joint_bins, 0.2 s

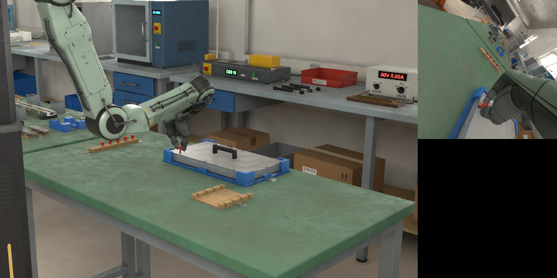R joints -4 14 92 42 -96 -93, 562 171 69, 22 10 -97, -20 98 5, 0, tips 20 43 148, 22 70 150, 8 54 76, -13 52 67. Torso joints 751. Base. Camera -479 -1552 624, 54 80 -26, 83 -56 0

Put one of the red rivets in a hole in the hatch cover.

128 128 126 128 130 127 0 128 128 128 128 128 128 128 128 128 128 128 128 128 128 128 128
